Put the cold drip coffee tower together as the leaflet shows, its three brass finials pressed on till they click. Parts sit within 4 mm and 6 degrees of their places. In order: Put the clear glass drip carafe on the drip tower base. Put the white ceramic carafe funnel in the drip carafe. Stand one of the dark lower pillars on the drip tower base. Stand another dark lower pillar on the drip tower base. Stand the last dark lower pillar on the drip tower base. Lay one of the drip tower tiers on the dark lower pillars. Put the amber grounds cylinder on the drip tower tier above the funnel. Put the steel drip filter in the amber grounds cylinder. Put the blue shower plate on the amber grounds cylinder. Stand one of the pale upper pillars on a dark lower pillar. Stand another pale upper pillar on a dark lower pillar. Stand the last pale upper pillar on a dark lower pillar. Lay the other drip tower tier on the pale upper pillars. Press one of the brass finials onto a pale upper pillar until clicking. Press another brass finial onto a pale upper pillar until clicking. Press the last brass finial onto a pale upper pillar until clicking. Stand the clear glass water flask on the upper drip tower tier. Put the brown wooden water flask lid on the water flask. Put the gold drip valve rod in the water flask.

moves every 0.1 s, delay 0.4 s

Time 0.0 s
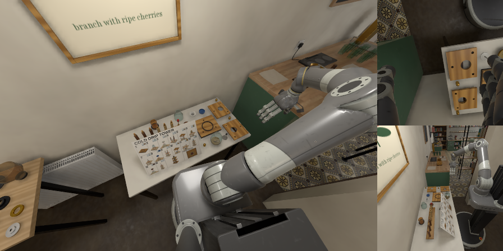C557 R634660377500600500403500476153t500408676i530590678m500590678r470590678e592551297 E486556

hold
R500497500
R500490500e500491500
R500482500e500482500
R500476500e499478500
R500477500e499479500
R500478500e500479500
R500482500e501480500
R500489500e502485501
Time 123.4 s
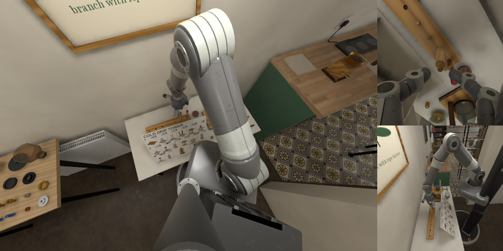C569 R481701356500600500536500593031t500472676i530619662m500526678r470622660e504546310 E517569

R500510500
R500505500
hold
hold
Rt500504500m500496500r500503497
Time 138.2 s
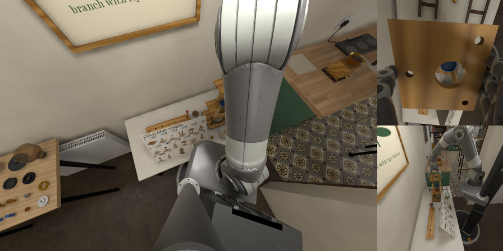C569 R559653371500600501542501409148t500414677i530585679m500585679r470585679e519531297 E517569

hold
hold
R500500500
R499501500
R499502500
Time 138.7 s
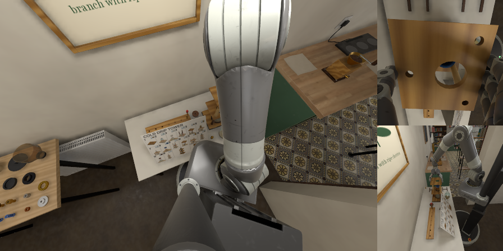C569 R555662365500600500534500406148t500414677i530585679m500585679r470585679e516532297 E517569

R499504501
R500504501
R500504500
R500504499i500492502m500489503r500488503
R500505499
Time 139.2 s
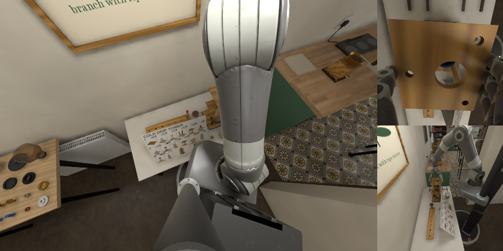C569 R554663365500600500534500406148t500414677i530585679m500585679r470585679e516532297 E517569

R500505500
R501504500
R501504500
R500504500
R500504500
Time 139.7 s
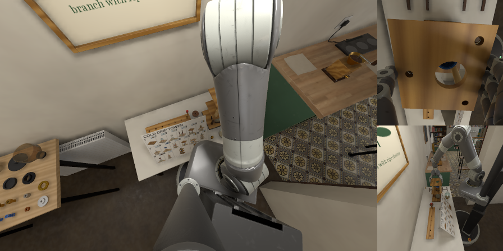C569 R554666365500600500534500406148t500414677i530585679m500585679r470585679e515534299 E517569

R500504500
R500505500
R500505500
R500504500
hold
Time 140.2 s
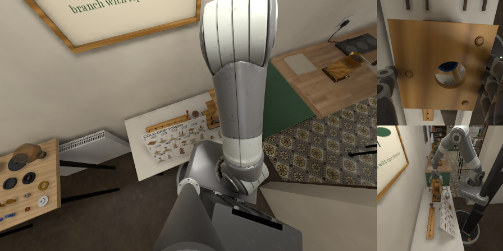C569 R554668365500600500534500406148t500414677i530585679m500585679r470585679e515535301 E517569

hold
R500501500t500516504i500494502r500494502
Rt500514504i500501500m500491503r500497501
Rt500506503i500513496m500497502r500513496
Rt500498500i500527488m500502500r500520492
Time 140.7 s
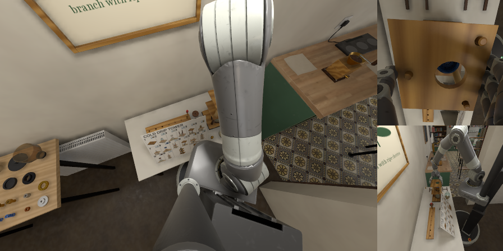C569 R554670366500600500534500406148t500414677i530585679m500585679r470585679e515536303 E517569

Rt500494499i500529485m500503500r500527486
Rt500493498i500524484r500527482
Rt500496499i500514489
Rt500498499r500510492
Ri500503497r500504497
R500499500
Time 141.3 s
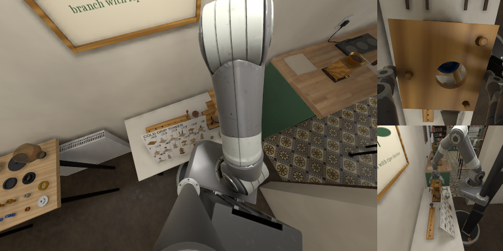C569 R554671366500600500534500406153t500410677i530614666m500589678r470610668e515536303 E517569

R500495500
R500490500i500503497
R500485499
R500481499
R500483500
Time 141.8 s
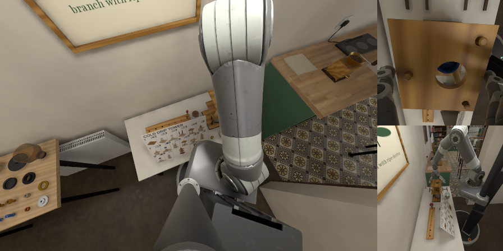C569 R554670366500600500534500406153t500408676i530622659m500590678r470624657e515536303 E517569

R500488500
R500494501
hold
hold
hold
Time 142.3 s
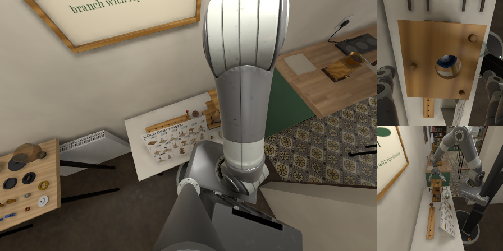C569 R554662366500600500534500406153t500408676i530622660m500590678r470624657e516532298 E517569

R507497501500499501500t500505500i500503497m500496499
R517494504500497501500t500512500m500488499
R532496509500493500500t500512500
R544500513500489500500t500510500m500489500
R553504515500486500500t500508500m500488500
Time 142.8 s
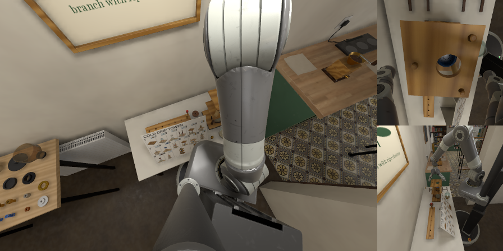C569 R554661366500600500534500406153t500408676i530622660m500590679r470624657e516532297 E517569

R558507516500484500500t500507499m500488500
R559514516501483500500t500506499m500488500
R556522516501482500500t500506499m500488500
R548533514501481500500t500507500m500488500
R540543511501481499500t500509500m500488500
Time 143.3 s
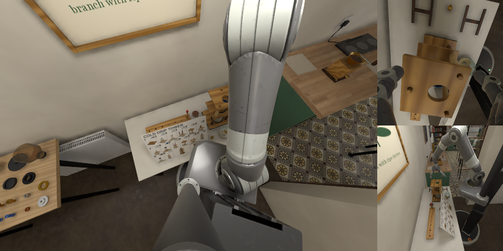C569 R576661372500600499552500414123t500424676i530621661m500570678r470624657e525535305 E517569

R531552509501481499500t500509500m500488500
R524557507501481499500t500510500m500489500
R517560505502481499500t500510500m500495500
R512561503502482499500t500510500m500496500
R508561502501483500500t500509500
